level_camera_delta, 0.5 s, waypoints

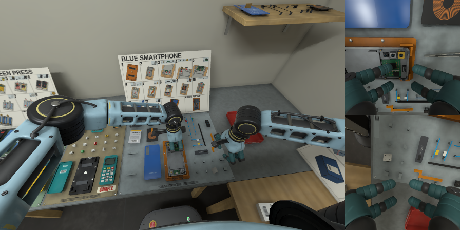R 222 525 234, 0 100 0, -30 0 95, 22, tips 19 -19 109, 19 19 109, -19 18 109, -19 -18 109. L 15 574 302, 9 100 1, -12 0 99, 33, tips 19 24 109, 19 -25 111, -19 -24 109, -19 24 109. Base. Head -8 50. Camera 601, 0 77 64, 100 0 0

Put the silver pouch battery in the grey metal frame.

R500500499500500500501t500500500i500500500m500500500r500500500 L455492494500500500499t500500501i500501498m500500500r500500500
